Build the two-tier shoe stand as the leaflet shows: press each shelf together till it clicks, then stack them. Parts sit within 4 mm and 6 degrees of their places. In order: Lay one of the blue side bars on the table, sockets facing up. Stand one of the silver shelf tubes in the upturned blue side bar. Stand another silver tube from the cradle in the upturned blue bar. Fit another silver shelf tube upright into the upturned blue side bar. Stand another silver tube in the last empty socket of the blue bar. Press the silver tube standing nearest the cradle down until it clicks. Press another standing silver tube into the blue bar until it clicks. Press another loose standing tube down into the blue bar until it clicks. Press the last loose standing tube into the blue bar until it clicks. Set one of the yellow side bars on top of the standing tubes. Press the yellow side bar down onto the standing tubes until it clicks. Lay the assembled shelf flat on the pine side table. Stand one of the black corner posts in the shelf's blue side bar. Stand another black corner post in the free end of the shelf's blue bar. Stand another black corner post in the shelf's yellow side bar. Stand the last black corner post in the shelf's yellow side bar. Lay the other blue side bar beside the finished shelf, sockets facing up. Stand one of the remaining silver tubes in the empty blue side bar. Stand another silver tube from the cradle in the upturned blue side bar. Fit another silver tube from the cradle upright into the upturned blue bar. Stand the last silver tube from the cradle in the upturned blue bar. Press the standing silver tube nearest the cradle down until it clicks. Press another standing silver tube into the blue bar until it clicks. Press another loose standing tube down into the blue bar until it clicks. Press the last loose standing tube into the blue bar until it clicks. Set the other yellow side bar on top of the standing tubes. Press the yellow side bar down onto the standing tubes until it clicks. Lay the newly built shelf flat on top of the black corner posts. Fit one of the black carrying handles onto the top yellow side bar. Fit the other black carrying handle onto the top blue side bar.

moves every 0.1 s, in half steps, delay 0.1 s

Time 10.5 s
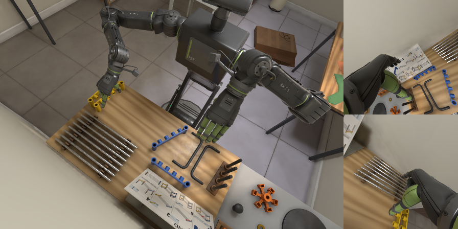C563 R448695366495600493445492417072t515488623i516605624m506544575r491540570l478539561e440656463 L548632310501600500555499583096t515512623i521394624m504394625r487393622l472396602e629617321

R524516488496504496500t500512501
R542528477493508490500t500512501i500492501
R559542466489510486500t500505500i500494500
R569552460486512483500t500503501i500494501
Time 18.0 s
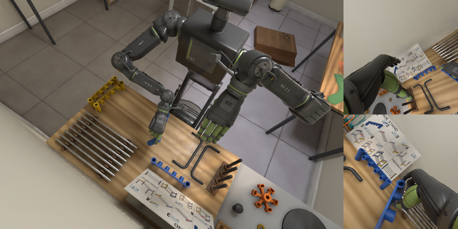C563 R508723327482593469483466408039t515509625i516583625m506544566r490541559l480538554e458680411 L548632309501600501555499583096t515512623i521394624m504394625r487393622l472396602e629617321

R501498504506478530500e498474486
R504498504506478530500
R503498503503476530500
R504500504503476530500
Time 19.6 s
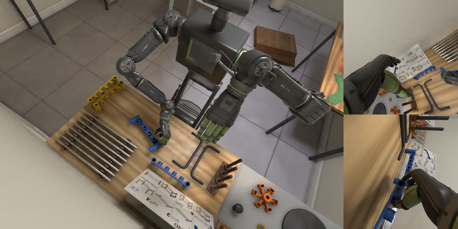C563 R507749329438559449565502424039t517509625i516583625m506544566r490541559l480538554e464675401 L548632309501600501555499583096t515512623i521394624m504394625r487393622l472396602e629617321

R498524504
R500506503
hold
R500496503501500501500
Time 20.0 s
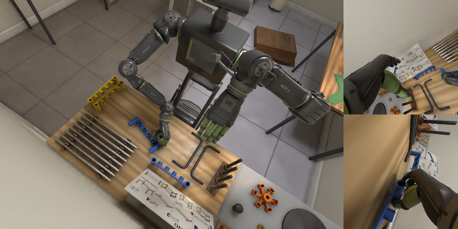C563 R507754329437557448566504425039t517509625i516583625m506544566r490541559l480538554e466679401 L548632309501600501555499583096t515512623i521394624m504394625r487393622l472396602e629617321

hold
hold
R501500501500498503500
R500502500498496507500
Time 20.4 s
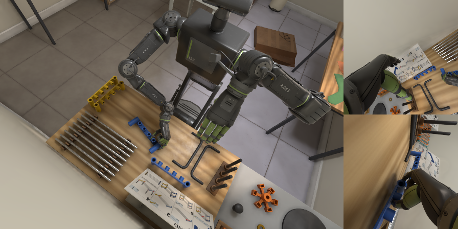C563 R507754329437557448566505425039t517509625i516583625m506544566r490541559l480538554e466679401 L548632309501600501555499583096t515512623i521394624m504394625r487393622l472396602e629617321

R500504500498496507500
R501504501498496507500
R500510503500498506500
R500516503e505520509
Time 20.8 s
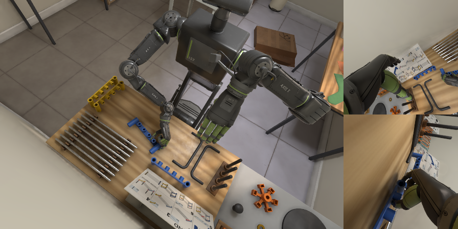C563 R507755329436553445568508427039t517509625i516583625m506544566r490541559l480538554e467679400 L548632309501600501555499583096t515512623i521394624m504394625r487393622l472396602e629617321

R500510503
R499502501
hold
hold
Rt501521498i502480497l499500500
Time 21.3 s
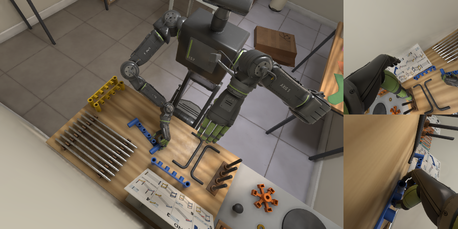C563 R507757328435553445568508427039t516509625i515583625m506544566r490541559l480538554e468682401 L548632310501600501555499583096t515512623i521394624m504394625r487393622l472396602e629617321

Rt500507500i500493500l499500500
Rt500499500i500501500l501500500
Rt500497500i500503500l501500500
Rt501496500i501504500
Rt500494500i500507500m500500504r500500502l500500503
Rt500494500i500505500m500500506
Rm500500506r500501504
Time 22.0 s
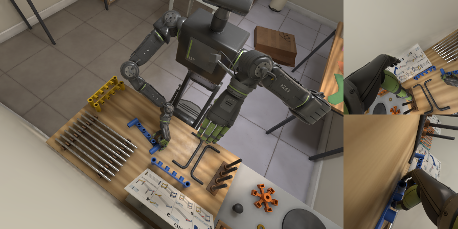C563 R507757328435553446568509427047t515504625i515589625m506544567r490541559l479538555e468682401 L548632309501600501555499583096t515512623i521394624m504394625r487393622l472396602e629617321

Rm500500504r500500504
Rt500501500r499500503l500500501
R501496504
R511488512m500500501r500500502l500501501
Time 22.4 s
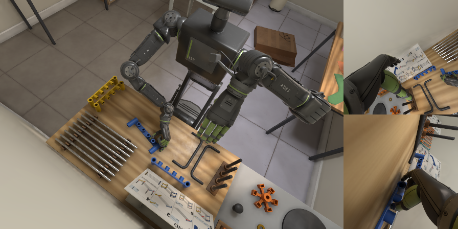C563 R507757328435553446568509427052t515501625i515591625m506543573r490541564l479538557e468682401 L548632310501600501555499583096t515512623i521394624m504394625r487393622l472396602e629617321

R522480520t500501500
R525476523l500501501
R523478522r500499501
R514486515l500500501
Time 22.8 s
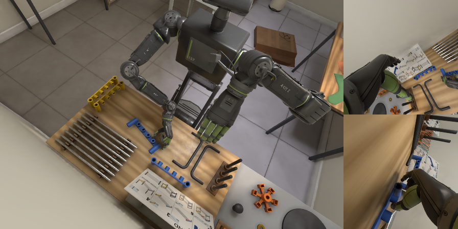C563 R511754332435553446568508427050t515502625i515591625m506543574r490541566l479539558e468682401 L548632309501600501555499583096t515512623i521394624m504394625r487393622l472396602e629617321

hold
hold
hold
R481490506496506496500t500510500i500488500
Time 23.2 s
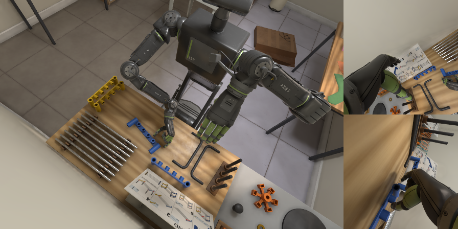C563 R513753333435553446568509427050t515502625i515591625m506543574r490540566l478539559e468682401 L548632309501600501555499583096t515512623i521394624m504394625r487393622l472396602e629617321

R463480510492514491500t500511500e477494519
R443472515488522487500t500510500i500489500e468492530
R432470518485526484500t500509500i500488500e463494540
R429474518485528484500t500509500i500488500e465498544
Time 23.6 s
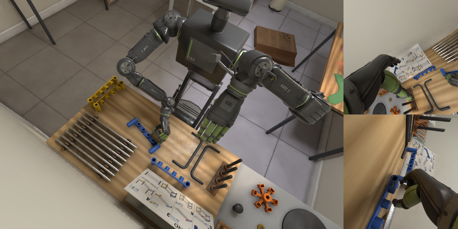C563 R504748336433555450559498419032t515513625i515578626m506543574r490540566l478539559e463681406 L548632309501600501555499583096t515512623i521394624m504394625r487393622l472396602e629617321

R433480516485530484500t500509500i500488500e473504542
R440486515482530484500t500510500i500494500e482510536
R444492514482530484500
R447498514484530483500t501512497i502486496m500500499r500500499l501501499
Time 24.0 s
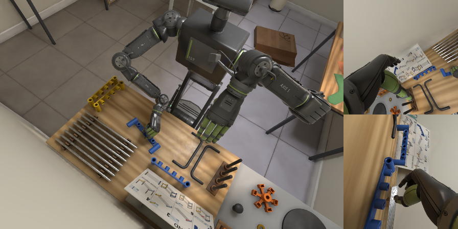C563 R489745339430558458538482410014t515525625i515565626m506543574r490540566l478539559e457681415 L548632310501600501555499583096t515512623i521394624m504394625r487393622l472396602e629617321

R447496511484530483500t500505500i500497500m500501500r500500499l501500500
R447498514485530484500t501513496i502488496m500500499r500500499l500500499
R447496514485530484500t499499501i499505502m500500501r500500501l500500501e495508521
R446496512482530484500e495506518
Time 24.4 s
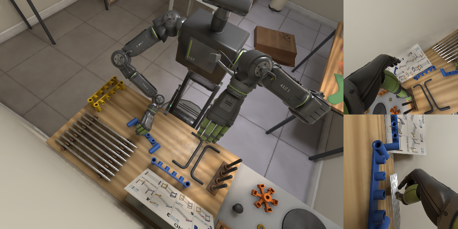C563 R478745342429563468514468406000t516537623i517555623m506544574r490540565l479539559e455685422 L548632310501600501555499583096t515512623i521394624m504394625r487393622l472396602e629617321

R447496511482530484500i498507502e495506518
R447500514485530484500
R446500512484530483500t500499500
R440504515484530483500i500501500
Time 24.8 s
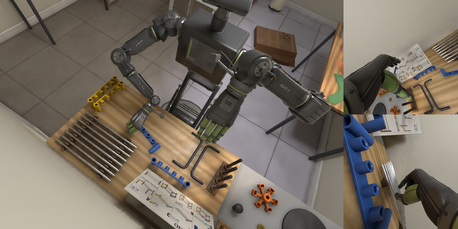C563 R466745344431568475488456411006t515532624i515562625m506544575r490540567l479539560e454686426 L548632310501600501555499583096t515512623i521394624m504394625r487393622l472396602e629617321

R434506518485530484500
R432512518485528484500e494500520
R430514516485526484500e494498517
R442512514488522487500
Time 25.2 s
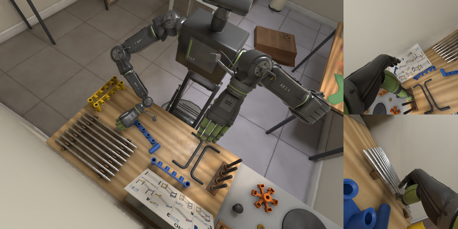C563 R452748348436575482463449422007t515531624i515562625m506544575r490540567l479539560e452687431 L548632310501600500555499583096t515512623i521394624m504394625r487393622l472396602e629617321

R460510513492516491500
R481504506
hold
hold
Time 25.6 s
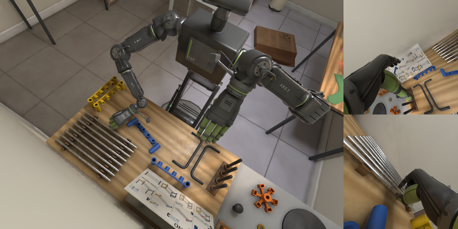C563 R444750350439577484453448429007t515531624i515562625m506544575r490540567l479539560e452688434 L548632310501600501555499583096t515512623i521394624m504394625r487393622l472396602e629617321

hold
R501498501
hold
R501498501
R503498500
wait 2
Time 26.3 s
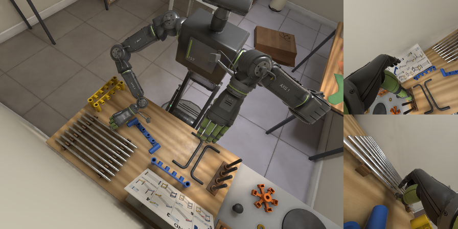C563 R444750350438577484453448429007t515531624i515562625m506544575r490540567l479539560e452688434 L548632310501600501555499583096t515512623i521394624m504394625r487393622l472396602e629617321

hold
R491508503
R483518499
R482522498
R484520498
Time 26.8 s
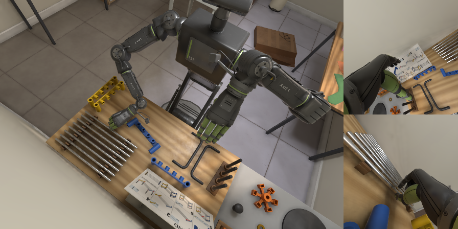C563 R442752349438577484453448429007t515531624i515562625m506544575r490540567l479539560e452688434 L548632310501600501555499583096t515512623i521394624m504394625r487393622l472396602e629617321

R492512500
R496502501
hold
hold
hold
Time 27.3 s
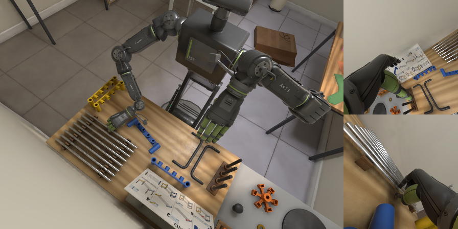C563 R440755349438577484453448429007t515531624i515562625m506544575r490540567l479539560e453689434 L548632310501600501555499583096t515512623i521394624m504394625r487393622l472396602e629617321

Rt500505500i500495500
hold
Rt500505500i501494500
Rt500501499i500498499r500500499
Rt501506498i501493497m500500498r500500498l500500499
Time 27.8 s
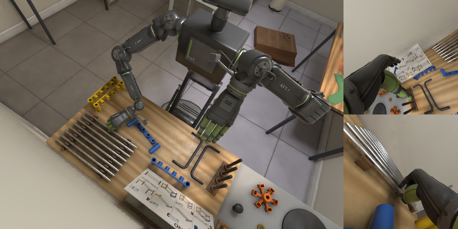C563 R440755349438577484453448429002t515535625i516559626m506544575r490540567l479539560e453689434 L548632310501600501555499583096t515512623i521394624m504394625r487393622l472396602e629617321

Rt501512496i502488495m500500497r500500497l500500497
R501498501t501515495i502486495m500500497r500500497l501500497
Rm500500497r500500497
Rm500500497r500500497l501501498
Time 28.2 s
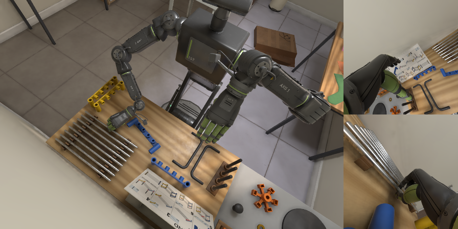C563 R440755349438577484453448429000t515535624i516557625m506544572r490540564l479539557e453689434 L548632310501600501555499583096t515512623i521394624m504394625r487393622l472396602e629617321

Rm500500497r500500497l501500498
Rm500500497r500500497l500500498
R501496501m500500497r500500497l500500498
R501488501
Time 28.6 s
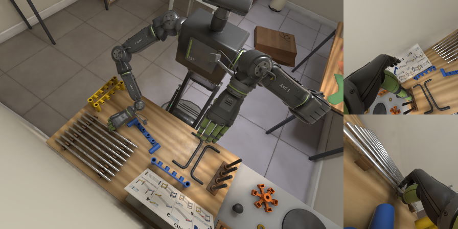C563 R440755349438577484453448429000t515536624i516557625m507544568r490540560l479539555e453689434 L548632310501600501555499583096t515512623i521394624m504394625r487393622l472396602e629617321

R501478501m500500497r500501498l500501498
R503462500497500497500e487480501
R508444500496500496500t502514495m500500497e483472505
R517422498495500491500m500501498r499501499l500501499e478466512
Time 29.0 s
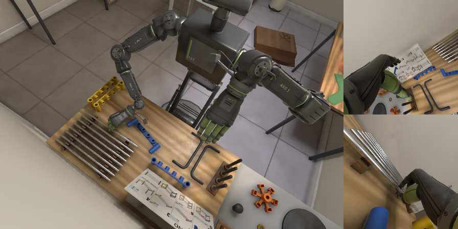C563 R440751349439578483453448429000t515536624i516557625m507544565r490541558l479540552e451687434 L548632310501600501555499583096t515512623i521394624m504394625r487393622l472396602e629617321

R524406497493500487500e477462513
R526396495491500484500e478460512
R528396495491500484500r500501499e481462509
R528396495491500484500e484464507
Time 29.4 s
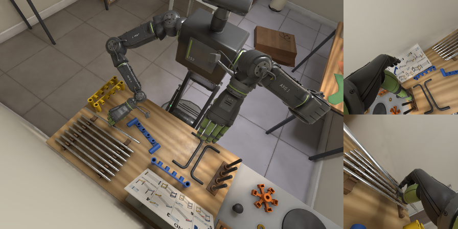C563 R445732348446582479448448432001t515536624i516558625m507545563r490541557l478541551e447679438 L548632310501600501555499583096t515512623i521394624m504394625r487393622l472396602e629617321

R528396495489500486500e486462502
R530396494491498484500
R533400494489498483500
R538418491487500477500
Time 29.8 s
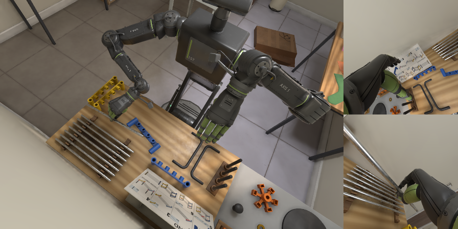C563 R452710346457586473443450435001t515536624i516558625m507545563r490542556l478541551e443671439 L548632310501600501555499583096t515512623i521394624m504394625r487393622l472396602e629617321

R544440491483500470500
R545464493481500468500
R544486494480500470500e501504499
R544496491480498470500
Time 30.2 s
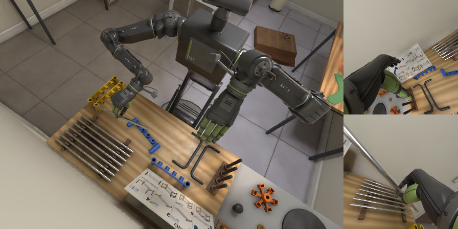C563 R461697343475589462433456441001t515536624i516558625m507545563r490542556l478541551e443669438 L548632310501600501555499583096t515512623i521394624m504394625r487393622l472396602e629617321

R544498491478498468500
R545500493480500467500
R545500493481500468500
R545500493480500470500
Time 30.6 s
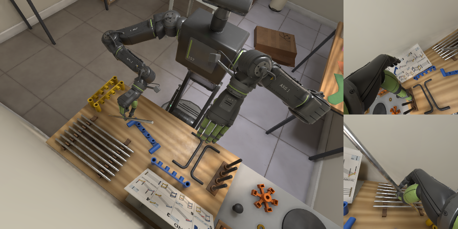C563 R472697341496586448423464447001t515536624i516558625m507545563r490542556l478541551e444672438 L548632310501600501555499583096t515512623i521394624m504394625r487393622l472396602e629617321

R545500493480500470500
R545500493481500468500
R547500492480500467500e513526499
R547502492478500468500e516528496
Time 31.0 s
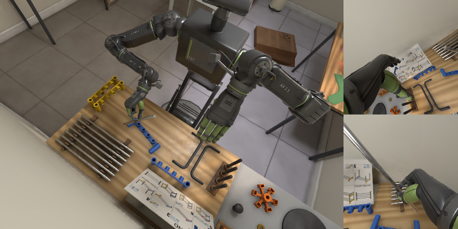C563 R482697338515576437416476451001t515536624i516558625m507545563r490542556l478541551e446679438 L548632310501600501555499583096t515512623i521394624m504394625r487393622l472396602e629617321

R548502493480500470500
R550502492480500470500
R550500492480500470500
R545502493481500471500
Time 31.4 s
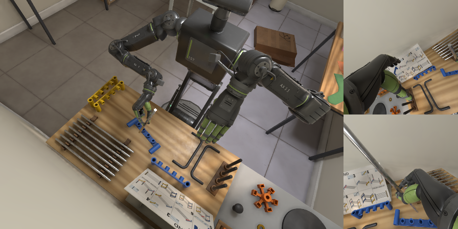C563 R494697336531560426412489454001t515536624i516558625m507545563r490542556l478541551e450686438 L548632310501600501555499583096t515512623i521394624m504394625r487393622l472396602e629617321

R538504494481502474500
R523512498488502484500e518526505
R508520503495500494500e507510510
R501514504
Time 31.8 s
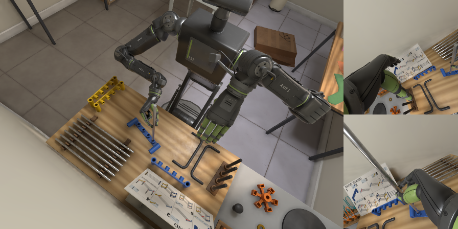C563 R502698334540543419410500456001t515536624i516558625m507545563r490542556l478541551e455694438 L548632310501600501555499583096t515512623i521394624m504394625r487393622l472396602e629617321

hold
hold
R500498503
hold
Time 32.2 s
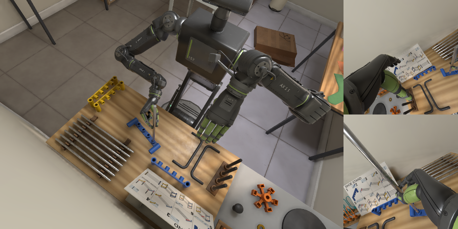C563 R502700334540543419410500456001t515536624i516558625m507545563r490542556l478541551e456695439 L548632310501600501555499583096t515512623i521394624m504394625r487393622l472396602e629617321

hold
Rr500501499l501499501
hold
hold
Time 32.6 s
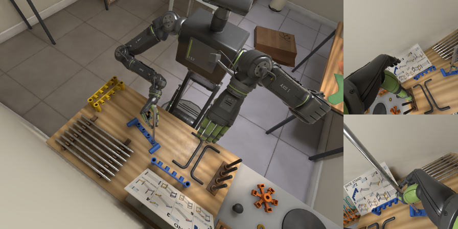C563 R502700334540543419410500456001t515536624i516558625m507545563r490542556l478541551e456695439 L548632310501600501555499583096t515512623i521394624m504394625r487393622l472396602e629617321

Rl501499501
hold
Rl501499501
hold
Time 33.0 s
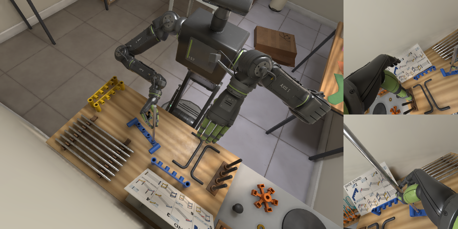C563 R502700334540543419410500456001t515536624i516558625m507545563r490543556l479540552e456695439 L548632310501600501555499583096t515512623i521394624m504394625r487393622l472396602e629617321

hold
hold
R500502500
R499506499
R500512500
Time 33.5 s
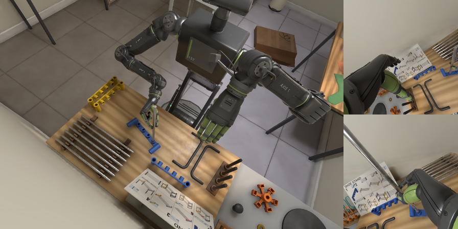C563 R502701334540543419410500456001t515536624i516558625m507545563r490543556l479539553e456695439 L548632310501600501555499583096t515512623i521394624m504394625r487393622l472396602e629617321

R501516501
R501518501
R500516503
R498512504499500499500
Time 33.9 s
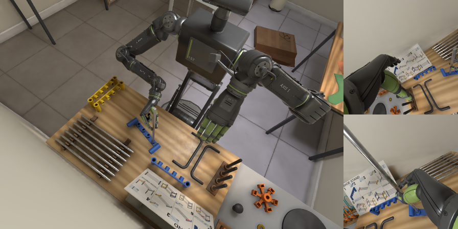C563 R502704333540543419410500456001t515536624i516558625m507545563r490543556l479539553e457697440 L548632310501600501555499583096t515512623i521394624m504394625r487393622l472396602e629617321

R498506504
R501502504
R504500504500500503500
R506500500
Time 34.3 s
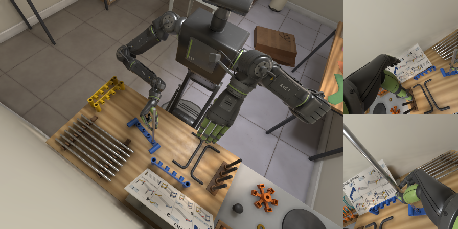C563 R502706334540542419410500456001t515536624i516558625m507545563r490543556l479539553e457697442 L548632310501600501555499583096t515512623i521394624m504394625r487393622l472396602e629617321

R502498496503500500500
R497498497
R494500503500500497500
R496502507
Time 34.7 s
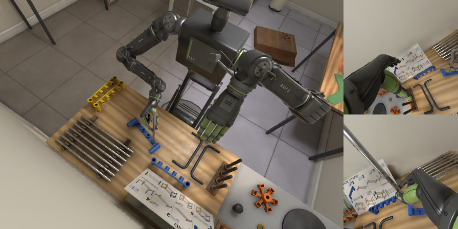C563 R502706333540543419410501456001t515536624i516558625m507545563r490543556l479539553e457697441 L548632309501600501555499583096t515512623i521394624m504394625r487393622l472396602e629617321

R500500508497500500500
R503498503
hold
R503498500501500501500
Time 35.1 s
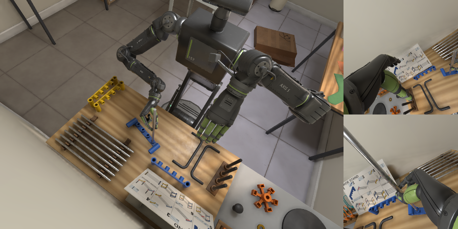C563 R502707334540542419410501456001t515536624i516558625m507545563r490543556l479539553e457698442 L548632310501600500555499583096t515512623i521394624m504394625r487393622l472396602e629617321

hold
R501498501
hold
Rt502510497i502490497l500499501
Rt501504499i501497499
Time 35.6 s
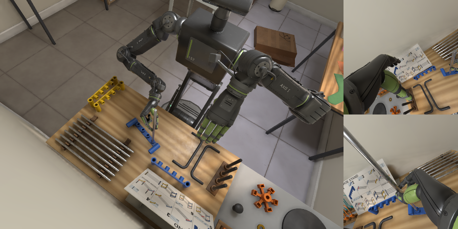C563 R502707333540543419410500456001t515536624i516558625m507545563r490543556l479539553e458698442 L548632310501600501555499583096t515512623i521394624m504394625r487393622l472396602e629617321

Rt500499500i500501500l500501500
Rt500497500i499503500l500501500
Rt500497500
Rl501500500
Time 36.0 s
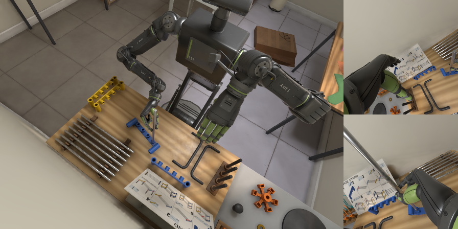C563 R502707333540543419410500456005t515533624i516560626m507545563r490543556l478539553e458698442 L548632310501600501555499583096t515512623i521394624m504394625r487393622l472396602e629617321

R498496504i500501500m500499503r500498502l501500502
R494490517t500499500i500501500r500499503e488488511
R485486528i500501500m500499507r500500505l500501504e480480522
R474494530505500509500m500500505r500499506l500500503
R464506523514498517500r500499503l500500503
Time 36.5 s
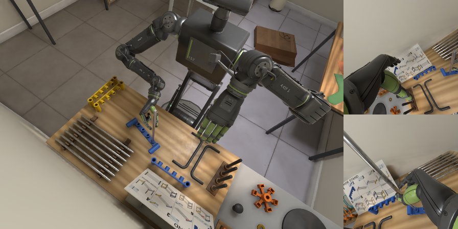C563 R500705336540543419410500456006t515532624i515562626m507544567r490542559l479540555e455696444 L548632309501600501555499583096t515512623i521394624m504394625r487393622l472396602e629617321

R457518513519496523500m499500502r500500502
R453528506522496526500m499500502r500500502l500500502
R452532501523498528500m500500502
R455532501523496530500m500500502r500500502
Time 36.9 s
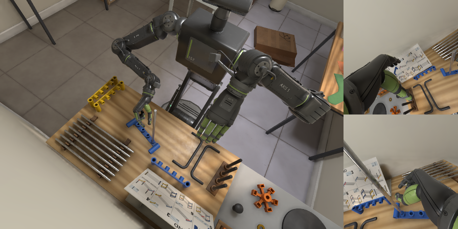C563 R491710340533559426412492453007t515532624i516562626m506544571r490541563l478539558e451689447 L548632310501600500555499583096t515512623i521394624m504394625r487393622l472396602e629617321

R453532503523496530500m500500502r500500502e485470490
R453532503525498529500
R455530501525498529500m500500501r500499501
R456532500523496530500
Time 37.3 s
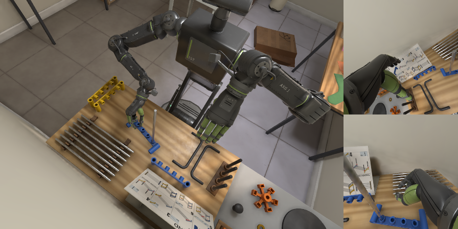C563 R480718340520577439416481449007t515532624i516562626m506544574r490541566l478539559e448684445 L548632310501600501555499583096t515512623i521394624m504394625r487393622l472396602e629617321

R456532500522496529500
R455532501522496529500
R455534501525498529500
R455534501525498529500
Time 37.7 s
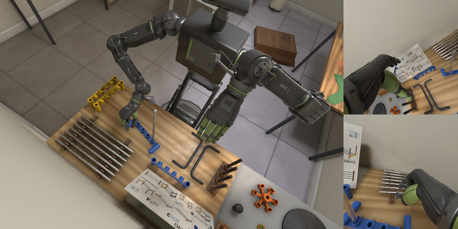C563 R469726341503589454423473442006t515532624i516562626m506544574r490540566l478539559e447682443 L548632310501600500555499583096t515512623i521394624m504394625r487393622l472396602e629617321

R458534501522496529500e499490476
R458534501522496529500
R455534501523498530500
R455534501523498530500
